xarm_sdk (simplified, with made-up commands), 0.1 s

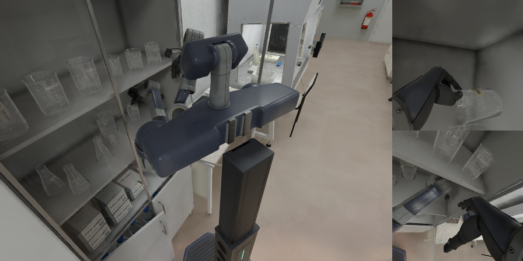R 422 -76 1503, 0 0 -100, 100 0 0, 96, tips 15 -12 123, 21 106 124, 4 106 125, -13 107 122, -28 104 102. L 734 97 1294, 31 59 -75, -94 29 -16, 0, tips 15 -41 124, 17 -52 125, 7 -44 64, -10 -41 57, -21 -41 52. Camera -399 364 1934, 66 -42 -62, -56 -83 -4
right.set_servo_cartesian([421.7, -76.3, 1503.3, -179.8, 0.1, 90.0])
right.set_gripper_position(850)
right.move_thumb(14.9, -12.0, 123.1)
right.move_index(21.1, 105.6, 124.3)
right.move_middle(3.9, 106.3, 125.3)
right.move_ring(-12.6, 106.7, 121.6)
right.move_little(-28.2, 104.3, 102.2)
left.set_servo_cartesian([733.9, 96.6, 1294.4, -167.9, 40.2, -99.1])
left.set_gripper_position(0)
left.move_thumb(15.0, -41.0, 123.6)
left.move_index(16.8, -52.1, 125.0)
left.move_middle(6.5, -43.9, 63.9)
left.move_ring(-10.1, -41.5, 56.5)
left.move_little(-21.4, -40.5, 51.8)

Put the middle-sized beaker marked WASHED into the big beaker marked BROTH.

right.set_servo_cartesian([421.2, -76.3, 1503.4, -179.8, 0.1, 90.1])
left.set_servo_cartesian([731.9, 96.1, 1295.6, -168.0, 40.3, -99.1])
left.set_gripper_position(2)
left.move_thumb(18.8, -68.3, 109.9)
left.move_index(22.0, -25.9, 110.6)
left.move_middle(6.5, -44.9, 62.2)
left.move_ring(-10.0, -41.4, 56.7)
left.move_little(-21.4, -41.4, 51.0)
